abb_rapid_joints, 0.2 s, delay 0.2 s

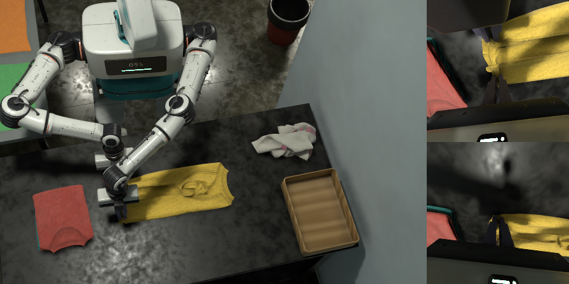R joints 105 30 -111 114 -101 71 -95, 461 -96 18, 30 1 -95, -3 100 0, 8. L joints 96 -18 -109 36 104 -77 -125, 574 -93 18, 14 0 -99, -4 100 0, 7. Torso joints 200. Base. Camera 1182 7 1882, -41 12 -90, 13 99 7
T_ROB_R: MoveAbsJ [105.2,29.6,-110.8,114.1,-101.0,70.6,-95.1], vmax, fine, tool0;
T_ROB_R: g_MoveTo 7.6;
T_ROB_L: MoveAbsJ [95.8,-17.7,-109.5,36.4,103.9,-77.4,-125.0], vmax, fine, tool0;
T_ROB_L: g_MoveTo 7.1;
Set_torso [200.2];
Set_base [0.0,0.0,0.0];

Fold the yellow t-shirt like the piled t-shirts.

T_ROB_R: MoveAbsJ [107.1,30.4,-109.6,115.4,-97.8,72.9,-96.0], vmax, fine, tool0;
T_ROB_R: g_MoveTo 6.7;
T_ROB_L: MoveAbsJ [97.2,-15.0,-107.2,40.0,104.4,-76.5,-124.0], vmax, fine, tool0;
T_ROB_L: g_MoveTo 6.4;
Set_base [-0.1,0.0,0.0];
